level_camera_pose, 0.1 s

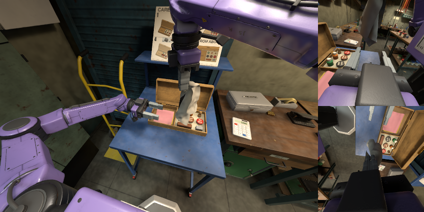R 82 200 308, 11 99 1, -12 0 99, 3. L -2 375 350, 95 2 -30, -30 0 -95, 59. Base. Camera 1409, 0 69 72, 100 0 0
R521550327511599501488500599003 L499594337595502470470500405059 B500500500

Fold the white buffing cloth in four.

R520548326510599503471500596001 L499595337595496469469500405059
